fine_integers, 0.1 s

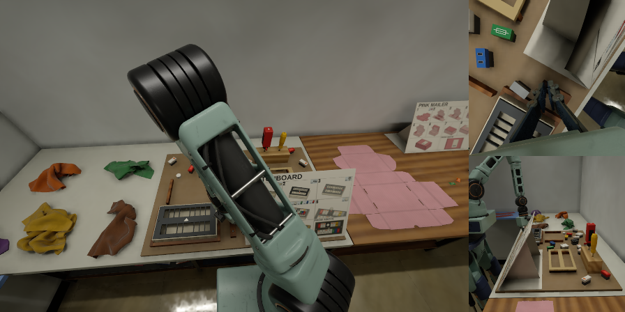R 318 110 54, 13 -13 -98, -71 -70 0, 8. Base. Camera -1 128 780, 69 -5 -72, -8 -100 0
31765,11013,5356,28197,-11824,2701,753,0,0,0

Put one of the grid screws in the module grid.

31760,10928,5161,28163,-11800,2703,568,12,-12,-5
